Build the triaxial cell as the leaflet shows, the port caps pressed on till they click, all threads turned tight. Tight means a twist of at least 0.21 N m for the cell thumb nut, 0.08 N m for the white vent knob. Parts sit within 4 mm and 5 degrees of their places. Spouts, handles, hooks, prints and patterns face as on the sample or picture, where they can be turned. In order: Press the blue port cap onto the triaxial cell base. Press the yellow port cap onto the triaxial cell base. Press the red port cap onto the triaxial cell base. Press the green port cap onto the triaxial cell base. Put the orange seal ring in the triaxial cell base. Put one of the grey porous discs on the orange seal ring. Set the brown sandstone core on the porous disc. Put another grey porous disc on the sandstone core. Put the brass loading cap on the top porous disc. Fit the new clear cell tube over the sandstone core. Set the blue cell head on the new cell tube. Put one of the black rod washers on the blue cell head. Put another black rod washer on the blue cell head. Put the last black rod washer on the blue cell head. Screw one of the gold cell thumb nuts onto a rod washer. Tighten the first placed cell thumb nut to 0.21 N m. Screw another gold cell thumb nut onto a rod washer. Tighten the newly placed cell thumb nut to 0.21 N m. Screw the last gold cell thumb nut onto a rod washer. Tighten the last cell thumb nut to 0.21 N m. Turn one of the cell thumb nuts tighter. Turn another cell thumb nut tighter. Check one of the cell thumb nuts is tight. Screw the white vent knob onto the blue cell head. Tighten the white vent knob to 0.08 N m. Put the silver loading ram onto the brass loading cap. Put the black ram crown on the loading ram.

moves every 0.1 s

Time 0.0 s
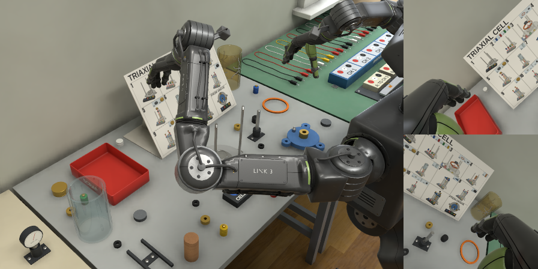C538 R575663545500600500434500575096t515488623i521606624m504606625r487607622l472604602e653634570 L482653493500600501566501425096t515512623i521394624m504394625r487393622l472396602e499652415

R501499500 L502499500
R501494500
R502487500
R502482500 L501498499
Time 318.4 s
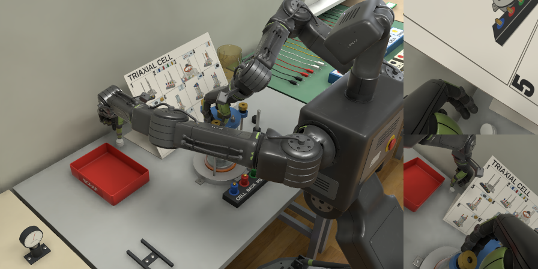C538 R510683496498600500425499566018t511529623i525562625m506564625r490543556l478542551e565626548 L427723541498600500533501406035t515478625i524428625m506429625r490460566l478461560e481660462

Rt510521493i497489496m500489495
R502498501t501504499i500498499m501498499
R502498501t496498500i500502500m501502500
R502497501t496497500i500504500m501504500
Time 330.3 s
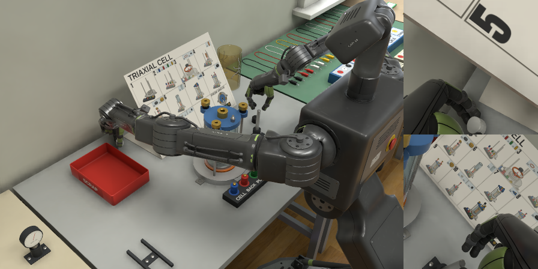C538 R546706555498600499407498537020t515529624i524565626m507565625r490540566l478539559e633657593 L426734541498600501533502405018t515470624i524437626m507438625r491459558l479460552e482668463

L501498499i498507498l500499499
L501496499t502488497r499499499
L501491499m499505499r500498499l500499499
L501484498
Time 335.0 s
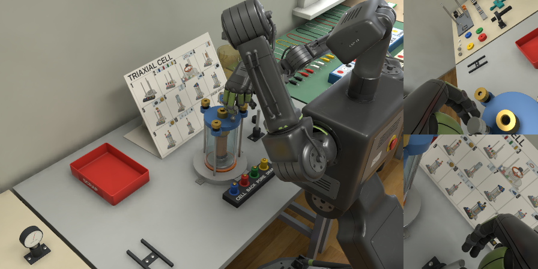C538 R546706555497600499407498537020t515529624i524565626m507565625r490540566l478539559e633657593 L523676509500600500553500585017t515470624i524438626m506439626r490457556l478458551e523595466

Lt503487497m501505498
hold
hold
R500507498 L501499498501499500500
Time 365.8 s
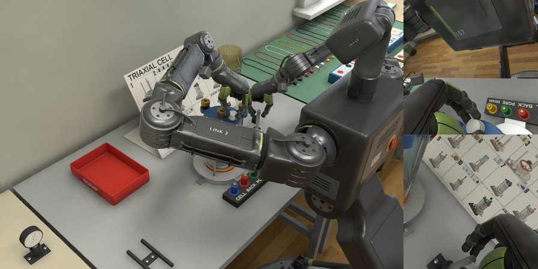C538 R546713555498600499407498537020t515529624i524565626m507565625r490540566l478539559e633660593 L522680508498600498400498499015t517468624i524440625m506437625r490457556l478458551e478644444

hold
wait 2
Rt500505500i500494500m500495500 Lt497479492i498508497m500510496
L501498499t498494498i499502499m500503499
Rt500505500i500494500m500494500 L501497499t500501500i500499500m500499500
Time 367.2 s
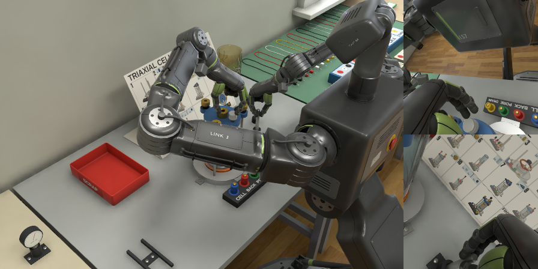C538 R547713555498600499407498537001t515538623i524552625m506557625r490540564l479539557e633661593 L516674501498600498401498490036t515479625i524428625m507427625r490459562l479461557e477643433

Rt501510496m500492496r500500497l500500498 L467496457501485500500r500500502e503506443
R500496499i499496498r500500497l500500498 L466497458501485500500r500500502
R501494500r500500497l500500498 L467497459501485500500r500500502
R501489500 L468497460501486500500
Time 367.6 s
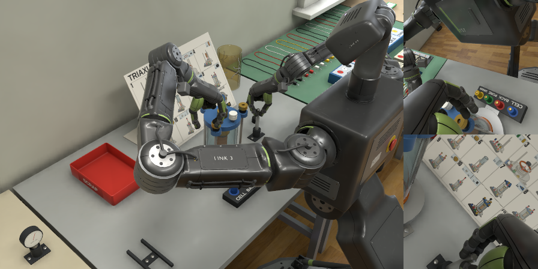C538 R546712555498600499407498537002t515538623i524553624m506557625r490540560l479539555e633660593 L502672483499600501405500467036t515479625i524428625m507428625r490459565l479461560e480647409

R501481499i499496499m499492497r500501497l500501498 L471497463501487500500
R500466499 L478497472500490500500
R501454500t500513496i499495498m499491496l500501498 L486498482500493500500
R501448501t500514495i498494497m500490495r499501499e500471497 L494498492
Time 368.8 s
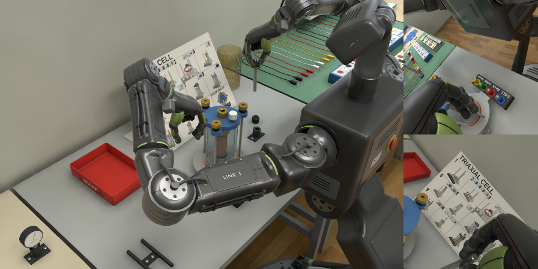C538 R538659543498600499407499536001t516538623i524553625m506556626r490542556l478542551e617630587 L491672469500600502412500453036t515479625i524428625m507428625r490459565l479461560e485651395

R468489460
R468492459
R468492460
R469492461e460485470
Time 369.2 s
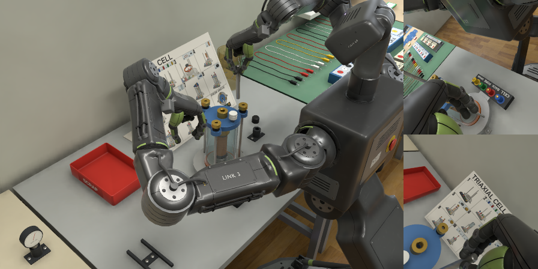C538 R523655524499600498407500536001t516538623i524553625m506557626r490542556l478542551e596622576 L491672469500600502412501453036t515479625i524428625m507428625r490459565l479461560e485651395

R472493464500499500500e466487471
R481499475e476494480
R490505488e487500491
R498505497t499516494i498494498m499488494r500501500
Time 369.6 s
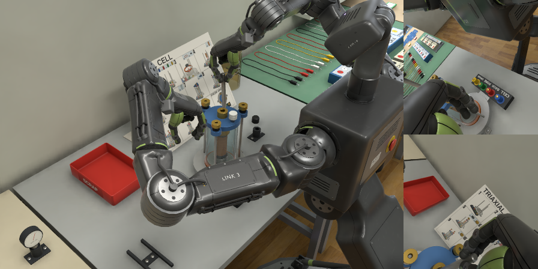C538 R514655513500600498406500535001t516538623i524553625m506557626r490542556l478542551e585618567 L491672469500600502412501453036t515479625i524428625m507428625r490459565l479461560e485651395

hold
R502499500
R501498499500500501500
hold
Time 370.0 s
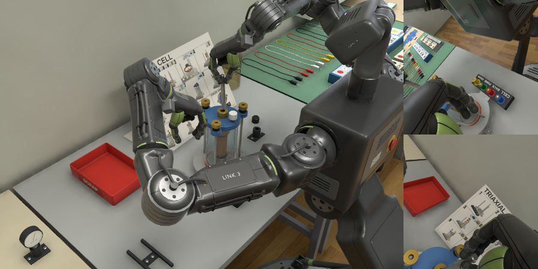C538 R514656513499600498406500535001t515538623i523553625m506556626r490543556l478542551e585618567 L491672469500600502412501453036t515479625i524428625m507428625r490459565l479461560e485651395

R502499500
hold
L503498501
L503498502
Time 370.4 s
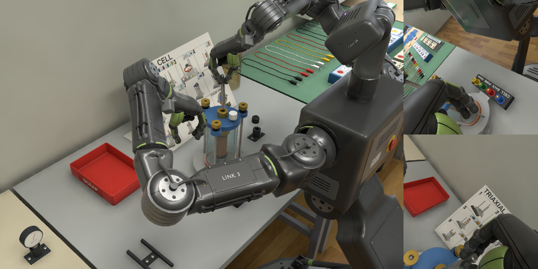C538 R514656513499600498406499535001t515538623i523553625m506556626r490543556l478542551e585618567 L491672469500600502412501453036t515479625i524428625m507428625r490459565l479461560e485651395

hold
hold
hold
R503499501500500502500
R503501502501500503500 L502499500
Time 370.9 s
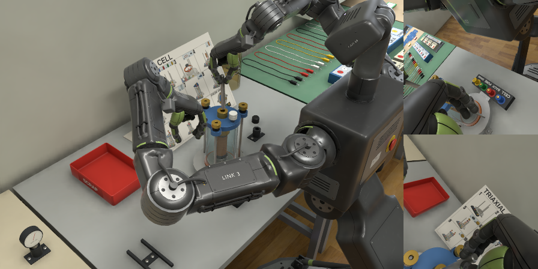C538 R514656513498600498406498535001t515538623i523553625m506556626r490543556l478542551e586619567 L491672470500600502412501453036t515479625i524428625m507428625r490459565l479461560e485651395

R503504502501500503500
R503507500
R502509500
R501510500
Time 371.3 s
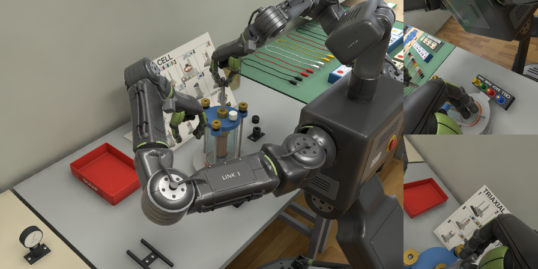C538 R514659513495600499406496535001t515538623i523553625m506556626r490543556l478542551e586620568 L491672470500600502412501453036t515479625i524428625m507428625r490459565l479461560e485651395

R501513500
R502517500t498515494i499494498m500488493
R502520500
R502520500
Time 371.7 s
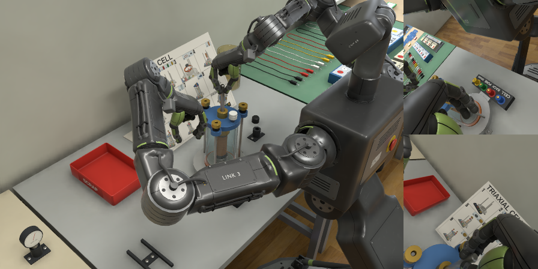C538 R514666513495600499407495535001t515538623i524552625m507557625r490543556l478542551e585623569 L491672470500600502412501453036t515479625i524428625m507428625r490459565l479461560e485651395

R502517500
R502514500t499516494i499497498m498488494
R502512501
R501510501
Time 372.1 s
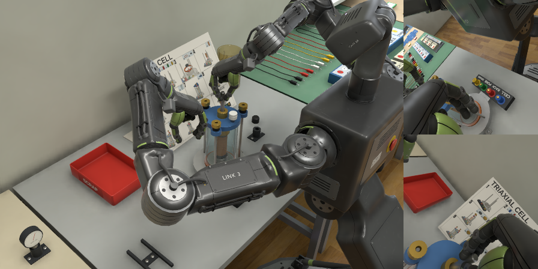C538 R514671513495600499406495535001t514538623i523551624m506556625r490543556l478542551e584625570 L491672470500600502412501453036t515479625i524428625m507428625r490459565l479461560e485651395

R501507501
hold
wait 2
Rt500508497i499499500m500494497
R501501502t500499500i500499500m500499500
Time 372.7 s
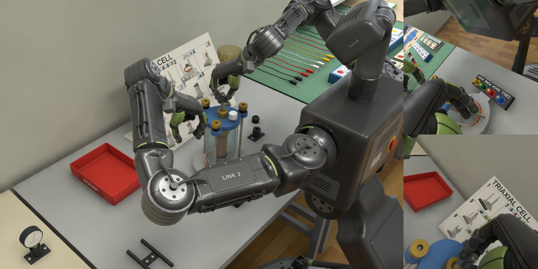C538 R514672513495600499406495535001t514538623i523552624m505556625r490543556l478542551e583626570 L491672470500600502412501453036t515479625i524428625m507428625r490459565l479461560e485651395

R501500502t500498500i500502500m500502500
R501498502t500496500i500504500m500504500
R502491501t500490500i501513501m500511500r500499502l500499501e502493497
R503483503t501483500i502521500m500516500r500500504l501497503
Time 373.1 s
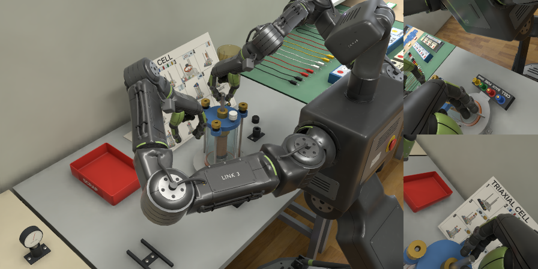C538 R514670513495600499406496535017t514530624i524560625m505564625r490542557l478541552e584625570 L491672470500600502412501453036t515479625i524428625m507428625r490459565l479461560e485651396

R509483512t501487500i500519500m501512500r500499504l501498505
R515490524t501493500i499510500r500497504l500499503
R519509532i499502501r500498504l500500502
R521527535500500499500r500499505l500500502
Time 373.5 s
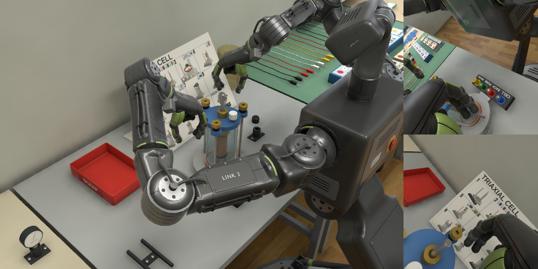C538 R520670524495600499407495535039t515520624i524574625m506573625r490540563l478539556e593626577 L491672470500600502412501453036t515479625i524428625m507428625r490459565l479461560e485651395

R522535536
R522535536500500499500t500501501r500500502e533524523
R521535536r500500501l501500502e535524520
R521535536500500499500e537526518
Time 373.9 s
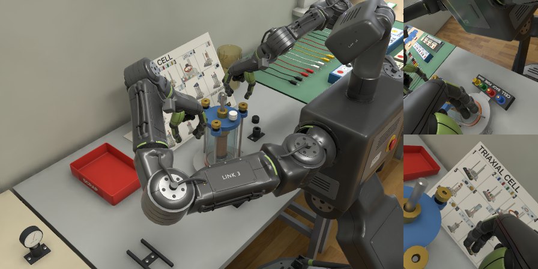C538 R528686541496600499407496536038t515520625i524573626m506573625r490540566l479539558e607637587 L491672470500600502412501453036t515479625i524428625m507428625r490459565l479461560e485651395

R522536536e538528515
R522536536l500500501e540527512
R521535536e540525508
R521535536499500499500e539523504
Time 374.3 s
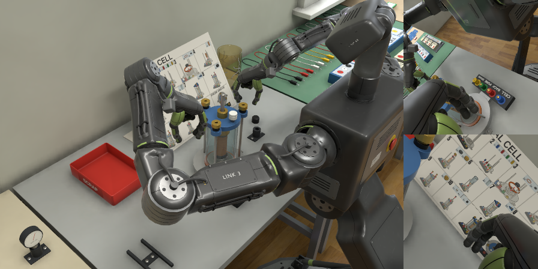C538 R537702558497600500407497536037t515521625i524573626m506573625r490540566l479539559e624649593 L491672470500600502412501453036t515479625i524428625m507428625r490459565l479461560e485651395

R521535536
R521535536
R521534535
R519532532500501499500
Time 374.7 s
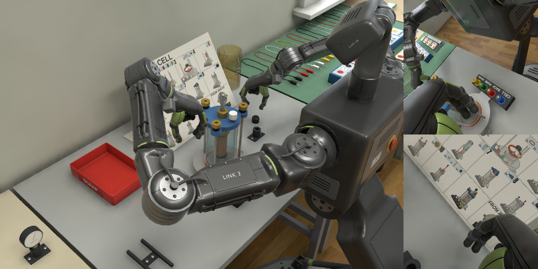C538 R545718574498600499407498536037t515521625i524573626m506573625r490540566l479539559e641658592 L491672470500600502412501453036t515479625i524428625m507428625r490459565l479461560e485651395

R513526521
R506519509
R502510502
R501502500
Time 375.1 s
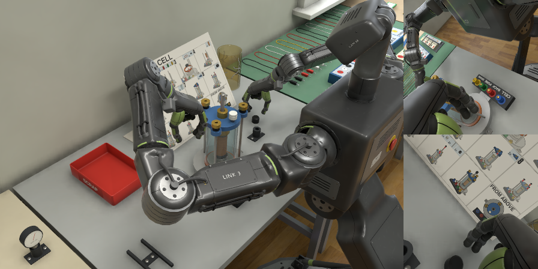C538 R548725578498600499407499536037t515521625i524573626m506573625r490540566l479539559e645662592 L491672470500600502412501453036t515479625i524428625m507428625r490459565l479461560e485651395

hold
hold
hold
R500504499
R500509499
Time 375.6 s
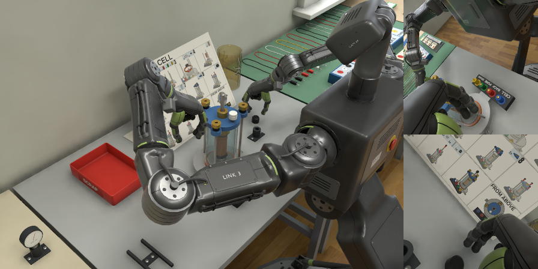C538 R547727578498600500407498537037t515521625i524573626m506573625r490540566l479539559e644662592 L491672470500600502412501453036t515479625i524428625m507428625r490459565l479461560e485651395

R501515498500499501500e497504500
R501518498
R501516499
R501511499
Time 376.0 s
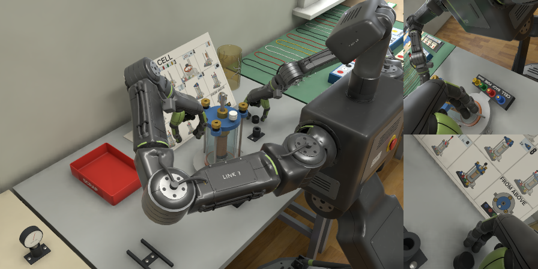C538 R547734578497600499407498536037t515521625i524573626m506573625r490540566l479539559e643664592 L491672470500600502412501453036t515479625i524428625m507428625r490459565l479461560e485651395

R501504499
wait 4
R501499500
hold
R501499500
hold
R501499500
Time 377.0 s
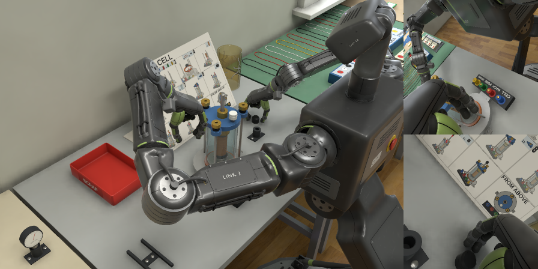C538 R547735578497600499407498536037t515521625i524573626m506573625r490540566l479539559e643665592 L491672470500600502412501453036t515479625i524428625m507428625r490459565l479461560e485651395

hold
Rt500506500i500494500m500496501
hold
Rt500506500i500494500m500495500
Rt500506500i500494500m500494500
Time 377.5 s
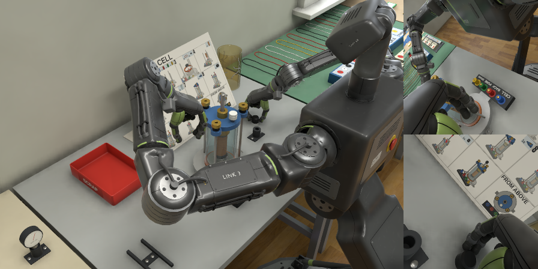C538 R547735578497600499407498536026t515526625i524567626m506568625r490540566l479539559e643665592 L491672470500600502412501453036t515479625i524428625m507428625r490459565l479461560e485651395

Rt500506500i500494500m500494500
Rt500501500i500499500m500495500
Rt500503499i499497499m500499499
Rt501508498i499495499m500498499r500500499
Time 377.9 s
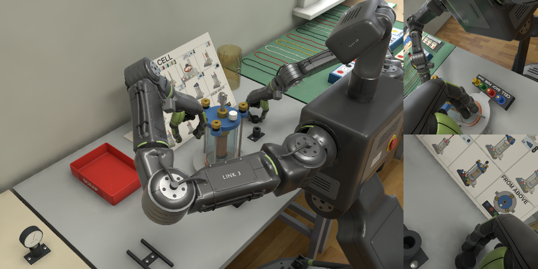C538 R547734578497600499407498536023t515527625i524565626m506565626r490540566l479539559e643665592 L491672470500600502412501453036t515479625i524428625m507428625r490459565l479461560e485651395

Rt501513496i499493498m500496498r500500497l500500498
Rt501513497m500495498l501500497
R501498500i499493498r500500497
R501496500r500500497l501501497
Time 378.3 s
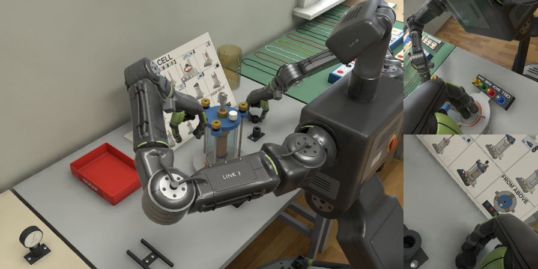C538 R548734578498600499407498536021t515529625i524565626m506565625r490540563l479539556e643665592 L491672470500600502412501453036t515479625i524428625m507428625r490459565l479461560e485651395

R500491499r500500497
R500486497t502513497m500495498r500500497l500500498
R497478491i499492498r500500497l500500498
R490469482l500500498
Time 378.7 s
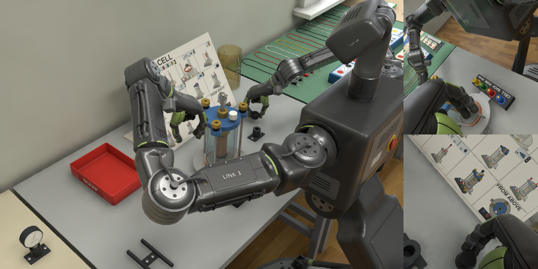C538 R546727576497600499407498536021t515529625i524565626m506565625r491540559l479540553e643663592 L491672470500600502412501453036t515479625i524428625m507428625r490459565l479461560e485651395

R485464473t501513496r500501498l500501498e477485505
R483461469e471482504 Le500499501
R483461468e468481502
R484461467r499501499l500501499
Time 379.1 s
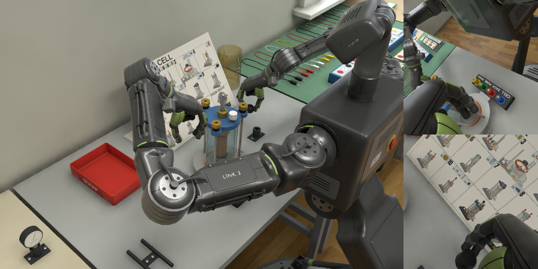C538 R539711562497600499407498536020t515529624i525565626m506565625r491541558l479541552e632656593 L491672470500600502412501453036t515479625i524428625m507428625r490459565l479461560e485651395

R483461468501500500500
R483462468
R483461468t502513497r500501499
R484461468e465472489
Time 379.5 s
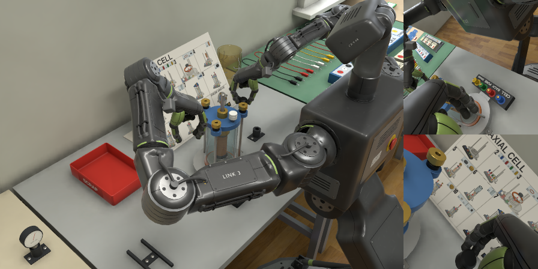C538 R531694547498600499407498535020t515529624i525565626m506565625r490542556l478542551e616647591 L491672470500600502412501453036t515479625i524428625m507428625r490459565l479461560e485650395

R483461468e466470486
R483461468e467472484
R483461469e468473481
R484461469
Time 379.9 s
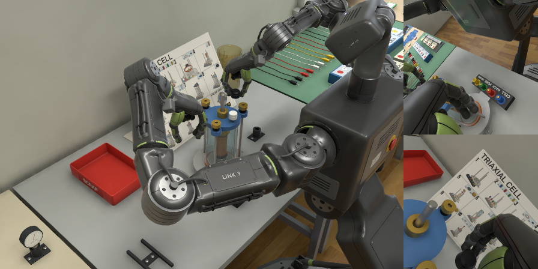C538 R524677532498600499406499535020t515529625i525565626m506565625r490542556l478542551e601634584 L491672470500600502412501453036t515479625i524428625m507428625r490459565l479461560e485651395

R484461469
R484461469
R484465469
R484472469
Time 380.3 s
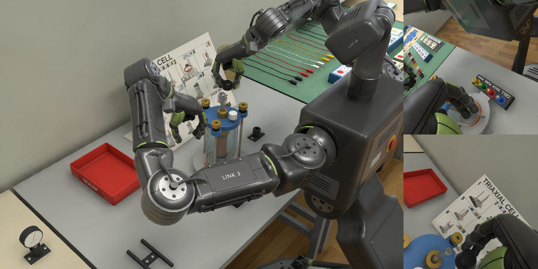C538 R517662518499600499406499535020t515529625i525565626m506565625r490542556l478542551e590623573 L491672470500600502412501453036t515479625i524428625m507428625r490459565l479461560e485651395

R488486476
R495503489e491496490
R500510498
R502505501
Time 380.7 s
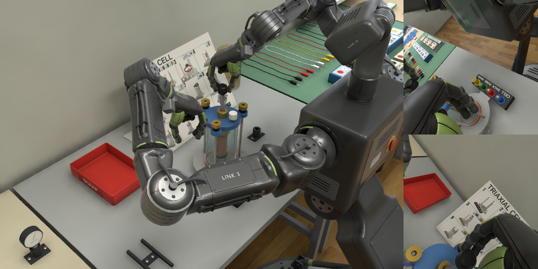C538 R514663513499600499406499535020t515529625i525565626m506565625r490542556l478542551e585621568 L491672470500600502412501453036t515479625i524428625m507428625r490459565l479461560e485651395

hold
hold
hold
hold
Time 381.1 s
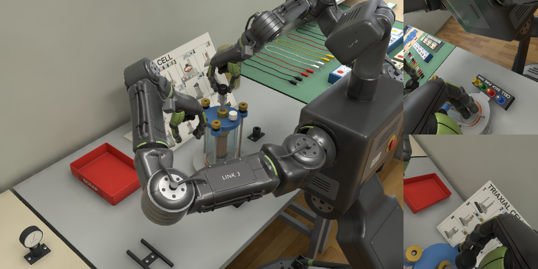C538 R514663513499600499406499535020t515529625i525565626m506565625r490542556l478542551e585621568 L491672470500600502412501453036t515479625i524428625m507428625r490459565l479461560e485651395

hold
R502499501500501500500
hold
R502499500
R502499500
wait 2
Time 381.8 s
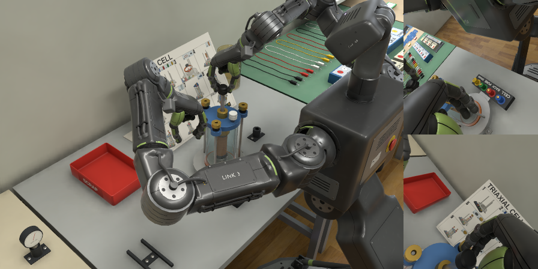C538 R514663513499600499407499536020t515529625i525565626m506565625r490542556l478542551e585621568 L491672470500600502412501453036t515479625i524428625m507428625r490459565l479461560e485651395

R503502500
R504505500499499500500
R503507500
R502508500
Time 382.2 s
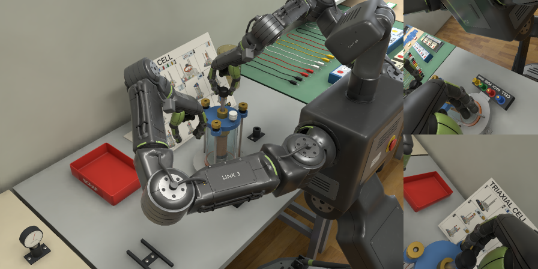C538 R515666513499600498406500535020t515529625i525565626m506565625r490542556l478542551e585622569 L491672470500600502412501453036t515479625i524428625m507428625r490459565l479461560e485651395

R501508499
R501507499
hold
hold
hold
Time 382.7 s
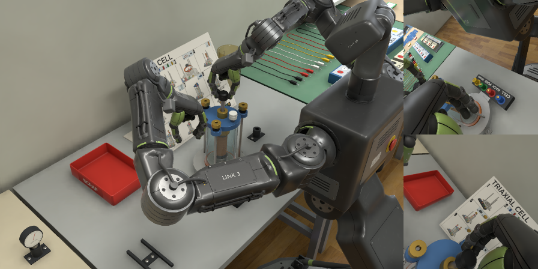C538 R515668513499600498406500535020t515529625i525565626m506564625r490542556l478542551e584624569 L491672470500600502412501453036t515479625i524428625m507428625r490459565l479461560e485651395

Rt501507499i499496499m500498500
R502499501t499500500i500499500m500499500
Rt500498500i500502500m500502500
R502496500t500496500i500504500m500504500
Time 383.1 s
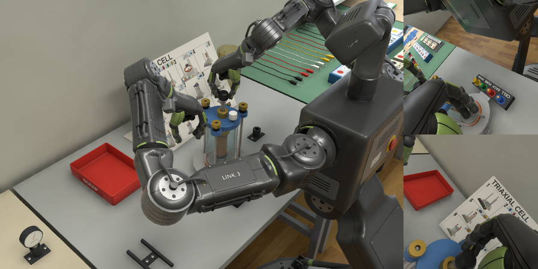C538 R515668513499600498406500535023t515527625i525566626m506565625r490542556l478542551e584624570 L491672470500600502412501453036t515479625i524428625m507428625r490459565l479461560e485651395

R502489501t500492499i500510499m500510499r500499502l500499501
R504484504i499508500m500508500r500497503l500499504
R514488518t500496500i499504500m500504500r500499506l500499503
R524496534r500499504l501499506
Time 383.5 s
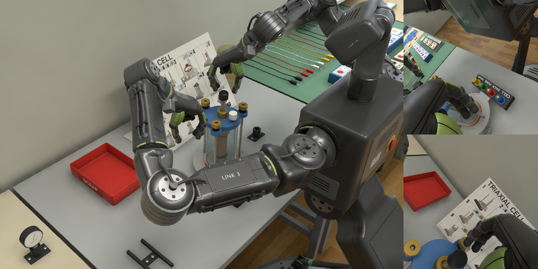C538 R517664516499600498406500535039t515520624i524574626m507574625r490540560l478540554e588623572 L491672469500600502412501453036t515479625i524428625m507428625r490459565l479461560e485651395

R530504544r500500503l501499504
R531509546r500500502l501499504e545515528
R531510545r500500502l500500502
R531509543r500500502
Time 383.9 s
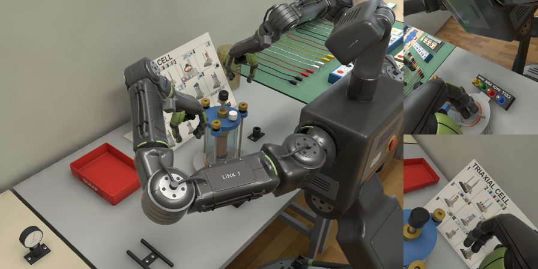C538 R529667537498600498406499535038t515520625i524574626m507573625r490540563l479539559e608630584 L491672470500600502412501453036t515479625i524428625m507428625r490459565l479461560e485651395

R530510542r500500502l500500501
R528509540r500500502
R522507531
R514504520
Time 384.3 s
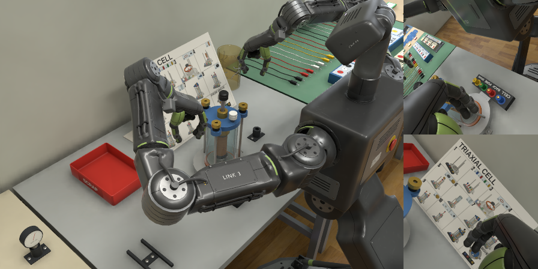C538 R540671554498600499406498535038t515520625i524574626m507573625r490540566l479539560e627639590 L491672470500600502412501452036t515479625i524428625m507428625r490459565l479461560e485651395

R507501509
R502500502
hold
R501499499
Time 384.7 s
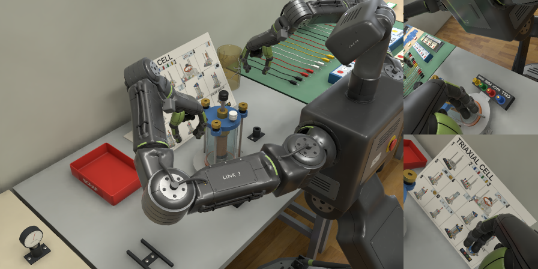C538 R542671557498600499406498535038t515520625i524574626m507573625r490540566l479539560e629640591 L491672470500600502412501453036t515479625i524428625m507428625r490459565l479461560e485651395

hold
hold
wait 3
R501498500
hold
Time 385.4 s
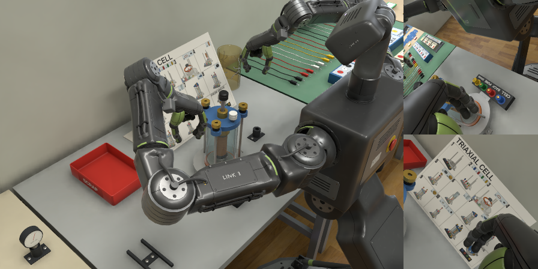C538 R542671557498600499407498535038t515520625i524574626m507573625r490540566l479539560e629640591 L491672470500600502412501453036t515479625i524428625m507428625r490459565l479461560e485651395

hold
hold
hold
hold
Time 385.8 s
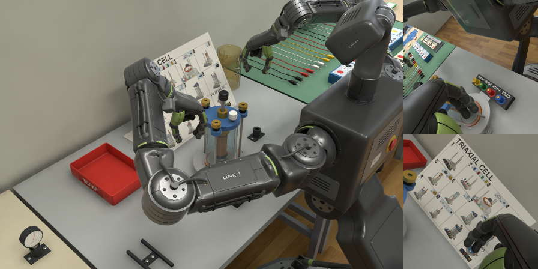C538 R542671557498600499407498535038t515520625i524574626m507573625r490540566l479539560e629640591 L491672470500600502412501453036t515479625i524428625m507428625r490459565l479461560e485651395

hold
hold
hold
hold
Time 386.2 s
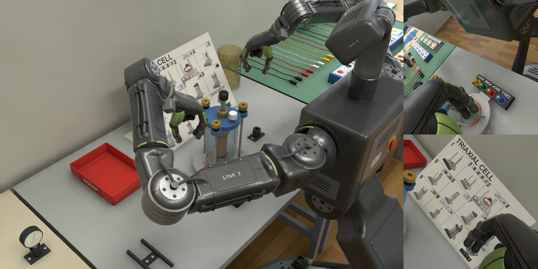C538 R542671557498600499407498535038t515520625i524574626m507573625r490540566l479539560e629640591 L491672470500600502412501453036t515479625i524428625m507428625r490459565l479461560e485651395

done
